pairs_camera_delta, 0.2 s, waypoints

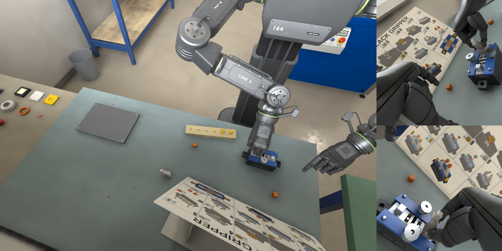R 239 88 663, 1 57 82, -34 77 -53, 1, tips 13 29 104, 14 47 106, 6 38 52, -9 36 47, -18 35 43. L 389 122 599, -20 59 78, 87 -26 42, 46, tips 12 1 104, 13 -79 106, 5 -37 62, -8 -34 55, -18 -33 50. Base. Camera 677, -1 -54 -84

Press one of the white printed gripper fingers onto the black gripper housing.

R: position x=+0 y=+3 z=+7 rotation rx=+0.1 ry=+0.0 rz=+0.0 grip=-1 thumb thumb_x=+3 thumb_y=+21 thumb_z=-8 index index_x=+3 index_y=-20 index_z=-9 middle middle_x=+0 middle_y=+0 middle_z=+0 ring ring_x=+0 ring_y=-1 ring_z=+0 little little_x=+0 little_y=+0 little_z=+0 | L: position x=+0 y=+0 z=+0 grip=+1 thumb thumb_x=+0 thumb_y=+0 thumb_z=+0 index index_x=+0 index_y=+0 index_z=+0 middle middle_x=+0 middle_y=+0 middle_z=+0 ring ring_x=+0 ring_y=+0 ring_z=+0 little little_x=+0 little_y=+0 little_z=+0 | base forward=+0 left=+0 turn_left=+0.0
